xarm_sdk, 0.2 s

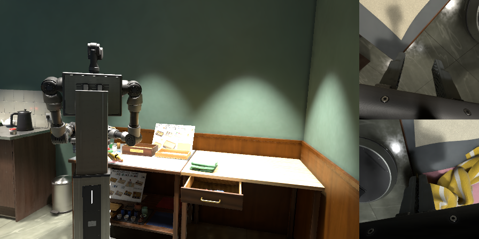R 412 -57 892, 18 -4 -98, 88 -43 18, 3. L 517 187 890, 12 1 -99, -99 1 -12, 44. Base. Camera -1693 -118 1423, 96 -26 -12, -26 -97 3
right.set_servo_cartesian([412.4, -57.1, 892.2, 169.6, -2.7, 64.5])
right.set_gripper_position(19)
left.set_servo_cartesian([516.7, 187.2, 889.9, -173.3, 0.5, -90.4])
left.set_gripper_position(336)
base.move(0.0, 0.0, 0.0)

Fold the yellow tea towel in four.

right.set_servo_cartesian([412.4, -57.2, 892.2, 169.6, -2.7, 64.5])
right.set_gripper_position(22)
left.set_servo_cartesian([516.6, 187.1, 889.9, -173.3, 0.5, -90.4])
base.move(0.0, 0.0, -1.4)
